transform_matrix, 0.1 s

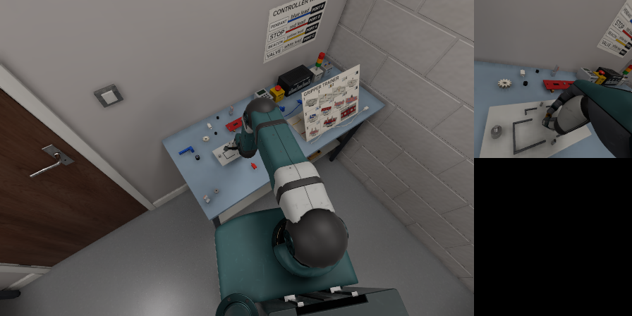R 637 81 79, 14 31 -94, 95 -31 4, 1, tips 15 35 124, 16 58 126, 7 44 69. Base. Camera 5 163 1091, 48 -8 -87, -15 -99 0
matrix: 0.274 0.951 0.141 0.637 0.902 -0.305 0.306 0.081 0.335 0.043 -0.941 0.079; gripper: 0.001; thumb: 0.015 0.035 0.124; index: 0.016 0.058 0.126; middle: 0.007 0.044 0.069
base: 0.000 0.000 0.000

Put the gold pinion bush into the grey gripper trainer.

matrix: 0.274 0.951 0.140 0.637 0.902 -0.305 0.306 0.081 0.334 0.042 -0.942 0.077; gripper: 0.000; thumb: 0.016 0.039 0.123; index: 0.016 0.055 0.124
